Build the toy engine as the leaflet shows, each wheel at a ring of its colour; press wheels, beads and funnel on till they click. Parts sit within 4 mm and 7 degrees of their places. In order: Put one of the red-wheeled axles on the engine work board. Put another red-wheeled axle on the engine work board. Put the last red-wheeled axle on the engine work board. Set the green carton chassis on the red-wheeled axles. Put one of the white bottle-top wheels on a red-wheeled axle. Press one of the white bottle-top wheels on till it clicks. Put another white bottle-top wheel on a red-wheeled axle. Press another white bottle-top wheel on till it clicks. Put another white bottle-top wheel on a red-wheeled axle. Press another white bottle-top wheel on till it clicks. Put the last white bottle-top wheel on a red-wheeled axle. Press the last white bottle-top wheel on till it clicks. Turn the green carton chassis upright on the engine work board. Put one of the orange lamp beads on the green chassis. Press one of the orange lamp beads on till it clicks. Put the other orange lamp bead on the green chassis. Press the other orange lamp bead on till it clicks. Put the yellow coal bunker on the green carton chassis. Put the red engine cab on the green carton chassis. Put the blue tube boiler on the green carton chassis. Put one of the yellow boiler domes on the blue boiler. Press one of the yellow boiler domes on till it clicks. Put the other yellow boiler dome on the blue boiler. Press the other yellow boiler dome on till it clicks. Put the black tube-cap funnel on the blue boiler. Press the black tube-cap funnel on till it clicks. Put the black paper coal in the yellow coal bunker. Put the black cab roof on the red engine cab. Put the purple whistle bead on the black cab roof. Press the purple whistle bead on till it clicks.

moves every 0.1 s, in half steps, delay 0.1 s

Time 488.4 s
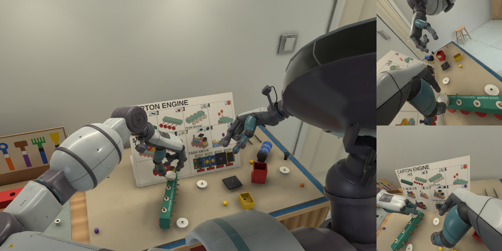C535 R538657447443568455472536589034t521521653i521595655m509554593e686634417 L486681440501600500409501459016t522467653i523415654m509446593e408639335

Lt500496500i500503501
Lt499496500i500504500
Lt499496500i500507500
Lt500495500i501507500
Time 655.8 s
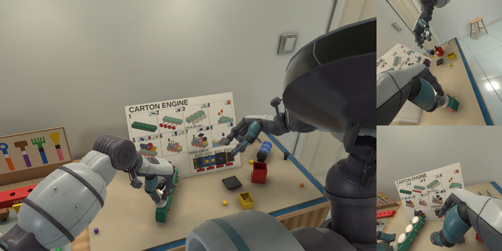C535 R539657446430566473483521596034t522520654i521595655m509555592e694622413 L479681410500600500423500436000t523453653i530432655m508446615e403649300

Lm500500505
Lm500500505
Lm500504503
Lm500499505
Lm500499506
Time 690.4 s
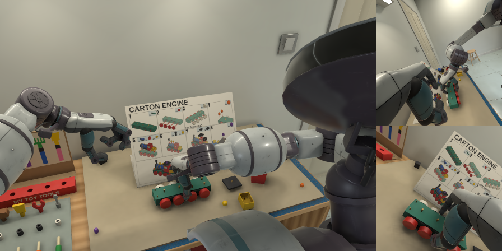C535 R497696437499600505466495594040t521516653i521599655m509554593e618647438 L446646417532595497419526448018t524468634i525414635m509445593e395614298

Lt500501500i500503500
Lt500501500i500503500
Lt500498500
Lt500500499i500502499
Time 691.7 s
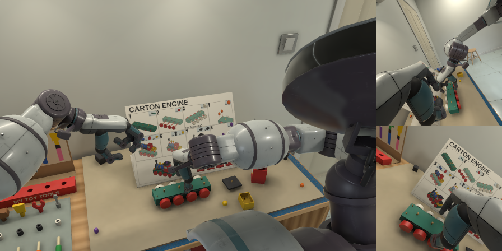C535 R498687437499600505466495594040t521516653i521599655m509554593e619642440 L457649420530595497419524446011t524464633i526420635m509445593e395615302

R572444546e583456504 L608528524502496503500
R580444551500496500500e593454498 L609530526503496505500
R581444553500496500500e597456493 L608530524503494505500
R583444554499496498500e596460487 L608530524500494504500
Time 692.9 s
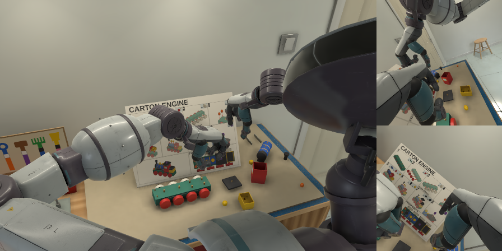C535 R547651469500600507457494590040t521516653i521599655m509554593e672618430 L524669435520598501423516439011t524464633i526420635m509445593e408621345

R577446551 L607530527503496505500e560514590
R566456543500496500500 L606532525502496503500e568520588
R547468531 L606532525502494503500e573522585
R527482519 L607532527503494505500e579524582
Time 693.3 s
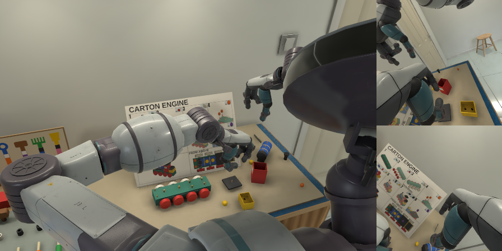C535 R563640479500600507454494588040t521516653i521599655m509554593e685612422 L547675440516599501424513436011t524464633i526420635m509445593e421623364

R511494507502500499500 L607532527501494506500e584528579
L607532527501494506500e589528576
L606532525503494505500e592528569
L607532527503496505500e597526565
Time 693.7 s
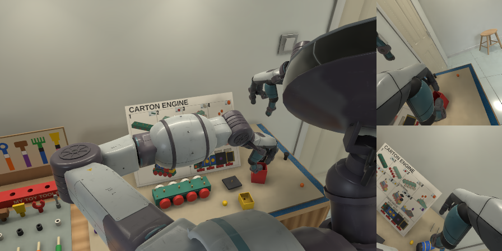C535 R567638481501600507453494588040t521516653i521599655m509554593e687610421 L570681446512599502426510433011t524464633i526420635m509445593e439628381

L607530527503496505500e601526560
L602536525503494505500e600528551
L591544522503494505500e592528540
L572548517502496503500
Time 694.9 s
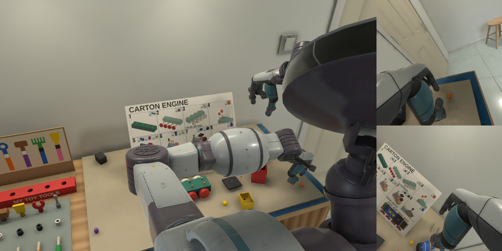C535 R567638481501600508453494588040t521516653i521599655m509554593e687610421 L605702454505600505430507429011t524464633i526420635m509445593e474642398

hold
hold
L502504496
L504510491500498500500
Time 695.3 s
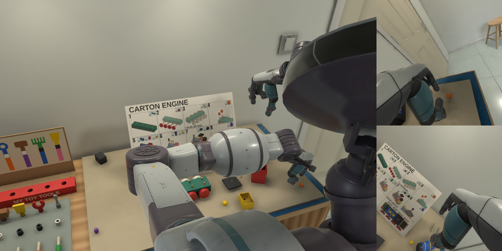C535 R567638481501600508453494588040t521516653i521599655m509554593e687610421 L605703454505600505430507429011t524464633i526420635m509445593e474642397

L509516483e504508500
L514518480
L515518482
L511516487
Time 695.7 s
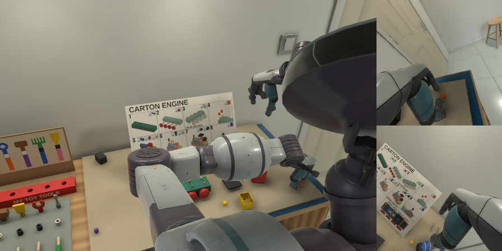C535 R567638481501600508453494588040t521516653i521599655m509554593e687611421 L607706451505600505430507429011t524464633i526420635m509445593e475644397

L505512493
L502508496
L500504500
L500502500
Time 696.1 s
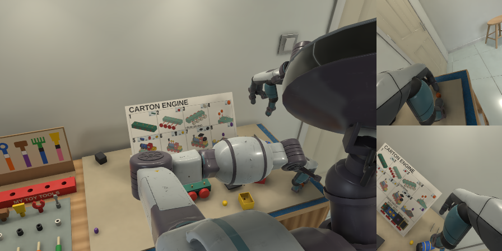C535 R567638481501600508453494588040t521516653i521599655m509554593e687611421 L608708449505600505430507428011t524464633i526420635m509445593e476646397

hold
R500500500
Lt499500500
hold
hold
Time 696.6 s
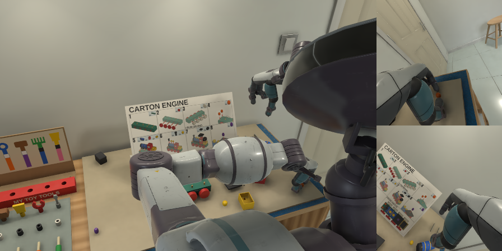C535 R567638481501600508453494588040t521516653i521599655m509554593e687611421 L608708449505600505430507428010t524464633i526420635m509445593e476646397

hold
L501498502
hold
L498498501
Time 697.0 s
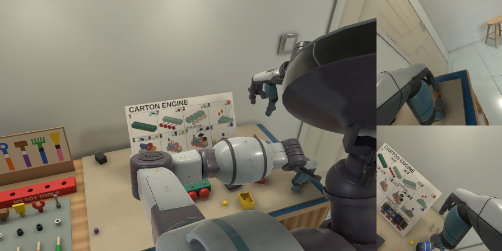C535 R567638481501600508453494588040t521516653i521599655m509554593e687611421 L608708449505600505430507428011t524464633i526420635m509445593e476646397

hold
hold
Rt500502500i500498500 Lt501499500i500501500
Rt500505500i500495500 Lt500495500i500505500
Rt500508500i500492500
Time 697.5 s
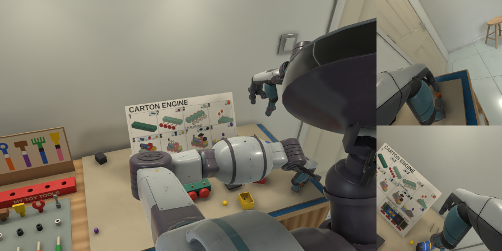C535 R567638481501600508453494588039t521517653i521599655m509554593e687611421 L608708449505600505430507428010t524463633i526421635m509445593e476646397

Rt500510500i501490500 Lt500496500i500505500
Rt500510500i501489500 Lt500498500i500505500
Rt500509500i501489500 Lt500498500i500505500
Rt500509500i500495500 Lt500497500i500505500
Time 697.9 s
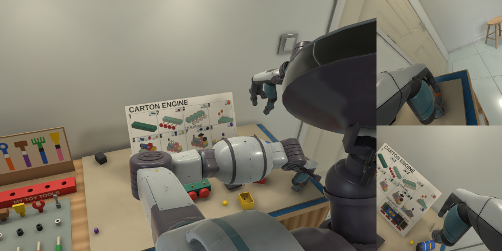C535 R567638481501600508453494588020t521529653i522585655m509554593e687611421 L608708449505600505430507428001t524458633i527428635m509445593e476646397

Ri501495500 Lt500501500i500501500
Rt501500500i501496500m500500499 Lt501499499i501501499m500500499
Rt500498500i500499500m499500500 Lt501497497i501503497m500501496
Rt500501500i500499500 Lt501495497i501504497
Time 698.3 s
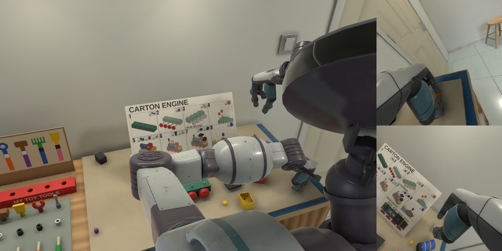C535 R567638481501600508453494588013t521534653i523580655m509554592e687611421 L608708449505600505430507428001t524459633i527429635m509445592e476646397

Rt500502500i500498500 Lt501494498i501505498m500500496
Rt501506499i501494499m500500497 Lm500500496
Rt500501500i499500500m501500500 Lm500500496
Rt500501500i500502500 L500498500i500505498m500500496
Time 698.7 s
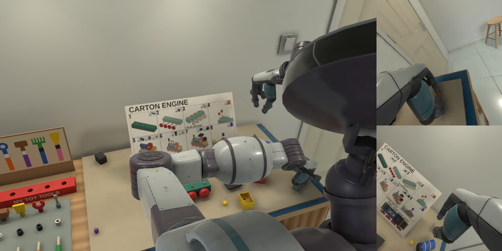C535 R567638481501600508453494588008t522537653i524577654m508554591e687611421 L608708449505600505430507428000t524457633i528430635m509446586e476646397

Rm500500502 L500490500m500500496
Ri500501500 L500480500
L497464499500498500500m500500496
L490450499500496500500e487470505
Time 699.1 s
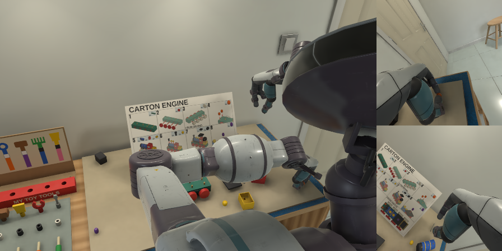C535 R567638481501600508453494588010t522536653i524580655m508554593e687611421 L608705449505600505430507428000t524457633i527430635m509446582e476645397

L473440497500496500500e473462501
L455436493500494500500m500499498e456462495
L431444488500494500500e438468484
L412454488500494500500e423470474
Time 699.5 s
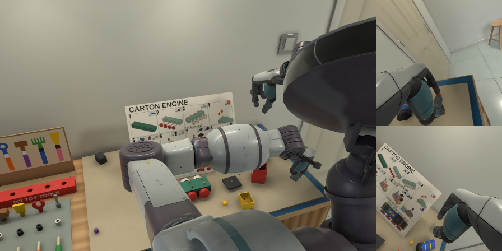C535 R567638481501600508453494588010t522536653i523580655m508554593e687610421 L601692448505600505433507426000t524457633i527430635m509445579e470639397

L401462487498494501500e412472463
L393470485498494501500e410476455
L390470484498494501500e406474448
R499502498 L389472483498494501500e407474442
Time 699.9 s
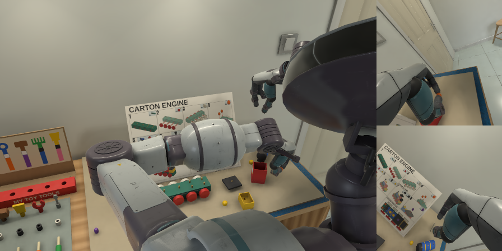C535 R567638481501600508453493588010t522536653i523580655m508554593e687610421 L580684445505600506437507423000t524457633i527430635m509445579e452633390

R489508493 L390470484500494500500e412472437
R477518483 L390472484498492501500e414472434
R457534469497498499500 L388474485498492501500e419472431
R441546457 L388478485498494501500e423472424
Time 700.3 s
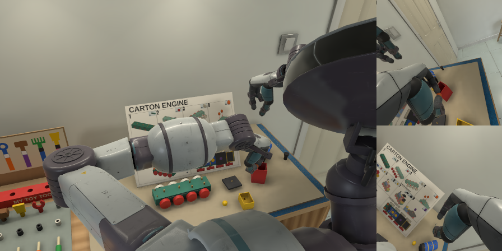C535 R562642478501600507453494588010t522536653i523580655m508554593e684612423 L554677442504600506441507419000t524457633i527430635m509445579e429626373

R431556452497498499500 L388486485498494501500e427476420
R427558449496498500500 L388490485498494501500e432480417
R426562447496498500500 L388500485498494501500e437486414
R425560446497496499500 L388506485500494500500e441488409
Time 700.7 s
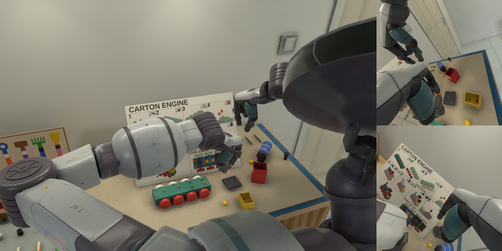C535 R547654467500600504452496587010t522536653i523580655m508554593e674618429 L530675438504600506445507417000t524457633i527430635m509445579e414622355

R425558446498496501500 L388512485500492500500e448492408
R428558446498498501500 L387516484498492501500e451490406
R428558446497498499500 L387516484498494501500e456488406
R426558447497496499500 L387516484500494500500e464490408
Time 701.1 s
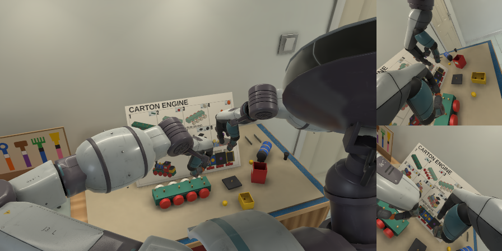C535 R533665457500600503450497587010t522536653i523580655m508554593e664623433 L509678436503600506449507414000t524457633i527430635m509445579e406621340

R426560447496496500500 L388516485500492500500e468490410
R427558449 L388516485500492500500e475490415
R433558451498498501500 L398524487498494501500e481494426
R440556456498498501500 L410530487498494501500e486496439
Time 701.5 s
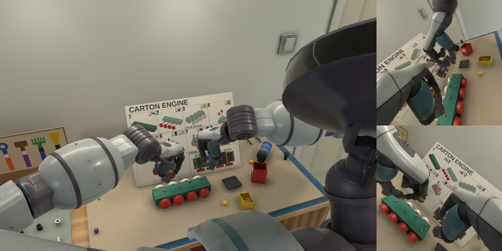C535 R518677446500600501448499586010t522536653i523580655m508554593e648631438 L485682432503600506453507412000t524457633i527430635m509445579e398619320

R457546469 L431536491500494500500e491498457
R476536482 L450540494500496500500
R490516494 L471536498
R498510497 L487532498500498500500
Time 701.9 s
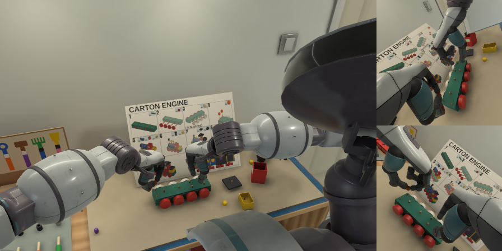C535 R509686441500600500448500585010t522536653i523580655m508554593e637639438 L471690430503600506456507410000t524457633i527430635m509445579e396619309

L497520499
L500510500
hold
hold
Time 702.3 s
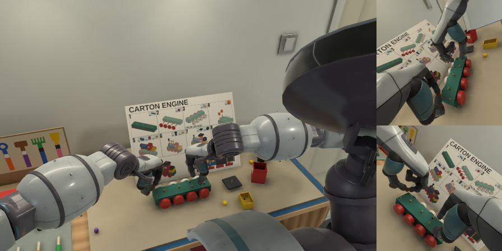C535 R509687440500600500448500585010t522536653i523580655m508554593e637639438 L471693430503600506457507410000t524457633i527430635m509445579e396620309

hold
R502508503500498500500t500502500i500497500 L502504503
R504516507t500504500i500496500 L504508507
R504520507i500496500 L505512509
R501516502t500503500i501496500 L504510507
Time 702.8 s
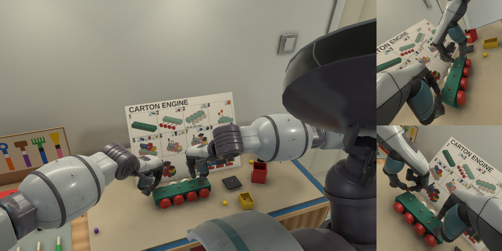C535 R510689441500600500447500585006t522539653i524576655m508554593e639640438 L472694431503600506457507410000t524457633i527430635m509445579e397621311

R500512500t500503500i501496500 L502506503499500498500
R499510498t499503500i500496500
R500510500t499503500i500496500 L499500498500500500500
R500508500t499503500i500496500
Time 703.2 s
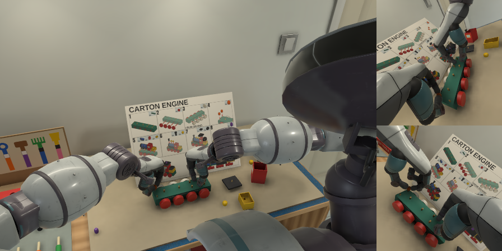C535 R510692441500600500447500585000t521542653i524572655m508554593e639642437 L472695432504600505457507410000t524457633i527430635m509445579e397622311

R500506500t500503500i500496500
Rt500504500i500495500
Rt500504500i500495500
Ri501495500
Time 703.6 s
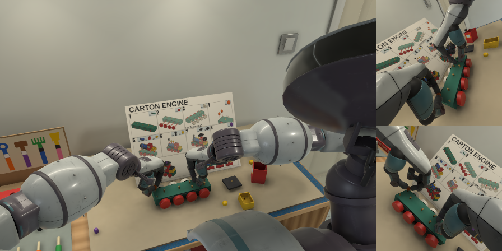C535 R510692442499600501447499585000t521546653i524568656m508554593e639642437 L472695432504600506457507410000t524457633i527430635m509445579e397622311

Rt500504500
hold
R502504499t500502500 L499502503
Rt500503499i500496499m500500499 L499504503499500498500
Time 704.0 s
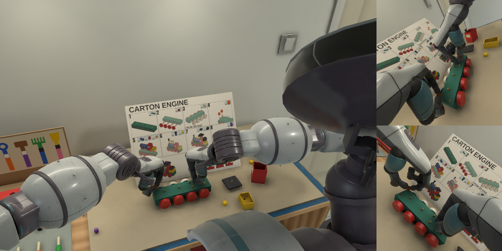C535 R510692441500600500447500585000t521549653i525565655m508554593e639642437 L472695432504600506457507410000t524457633i527430635m509445579e397622311

Rt501505498i501493498m500500497 L500508500
Rt501507497i501491497m500499496 L500510500
Rt501508497i502491497m500500496 L500510500
Rt501509498i502490497m500500496
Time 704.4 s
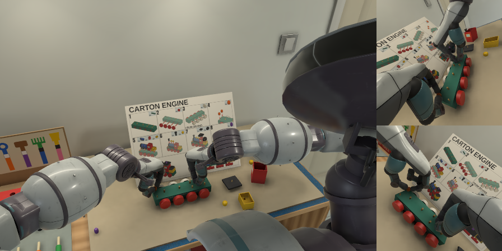C535 R510692442500600500447500585000t521549653i525564655m508554589e639642437 L472697432505600505457507410000t524457633i527430635m509445579e397622311

Rm500500496
Rt501508498m500500496
Ri501492497m500500496
Rt501506498i501493498m501500496 Lt501497499i501504498
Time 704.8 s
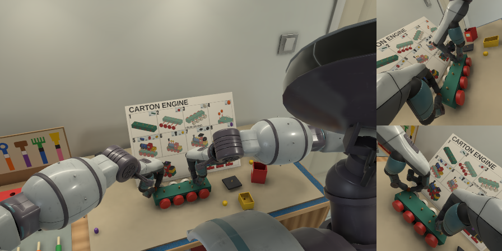C535 R510692442500600500447499585000t521549653i526564655m508554585e639642437 L472697432505600505457507410000t524457633i527430635m509445579e397623311

Rt501508497i501491497 Lt500499500i500501500
Ri501490497m500501497 Lt500501500i500499500
hold
Ri501491497m500501498 Lt500501499
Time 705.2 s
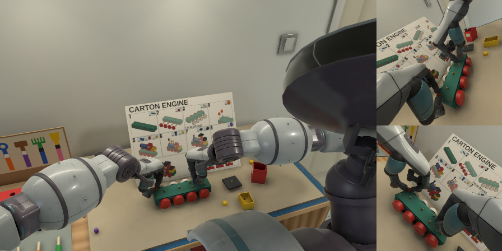C535 R510692441500600500447500585000t521549653i525563655m509555580e639642437 L472697432505600505457507410001t524459633i527428635m509445579e397623311

Rt501505499i501496499m500501500 Li500499500
Rm500500503 Lt500503500i499497500
Rt501506498i501494498m500500504 Lt500506500i499492499m500501504
Rt501508497i501492497m500500502 Lt500505501i499493500m500501508
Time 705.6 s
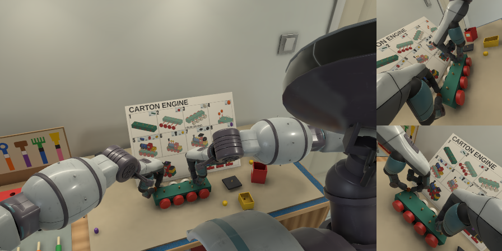C535 R510692441500600500447500585000t521549653i525564655m509555582e639642437 L472697432505600505457507410006t524461633i527425635m509445579e397623311

Rm500500499 Lt500502500i499496500m500502509
Rt501509498i501490497m500500497 Lt500499501m500500508
Rt501509498 L500498500m500499506
Rm500501498 L500492500t500499500m500499505
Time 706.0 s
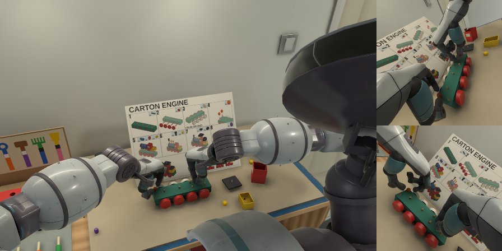C535 R510692442500600500447499585000t521549653i525564655m509555580e639642437 L472697432505600505457507410009t524463633i526421635m509446590e397622311

Rm500501498 L501480497
Rt501507497i501491497 L502472496
Ri501492497 L501480497
Rm500500501 L500492500
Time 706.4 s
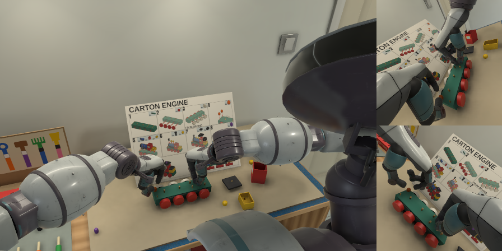C535 R510692441500600500447500585000t521549653i525564655m509556579e639642437 L472693431505600505457507410009t524462633i526421635m509446593e397621311

Rt502509498i502491497m500500501
hold
Rm500500499
hold
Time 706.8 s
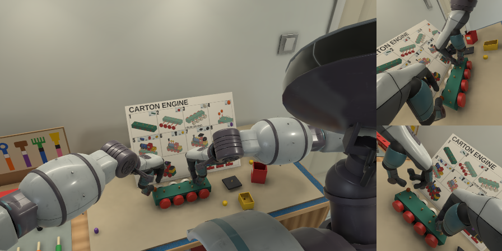C535 R510692442500600500447499585000t521550653i526564655m509556580e639642437 L472693431505600505457507410009t524462633i526421635m509446593e397621311

Rt501508497
Lt500499500i500501500
Lt500496500i500505500
hold
Lt500496500i500505500
Lt500497500i500505500
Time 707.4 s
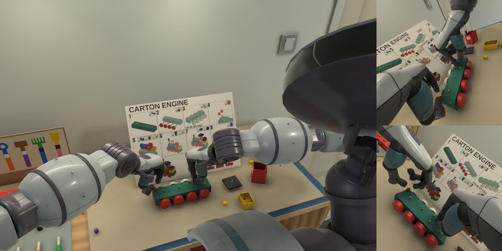C535 R510692442500600500447499585000t521550653i526564655m509556578e639642437 L472693431505600505457507410004t524460633i526424635m509446593e397621311

Li500505500
Lt500497500i500505500
Rt501505499i500493498m500500499 Lt500497500i500505500
Rt501502499i500497499m500500501 Lt500496500i500505500
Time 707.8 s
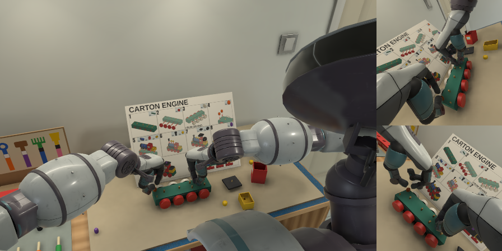C535 R510692442500600500447499585000t521550653i526564655m509556578e639642437 L472693431505600505457507410000t524457633i527430635m509446593e397621311

Rt500501499i500498499m500499503 Lt500496500i500504500
Rt501503499i501497499m500499506 L500502500t500496500i500502500
Rt501505498i501495498m500499506 L500510500t500496500
Rt501507498i501495498m500500502 L500516500t500499499i500502499
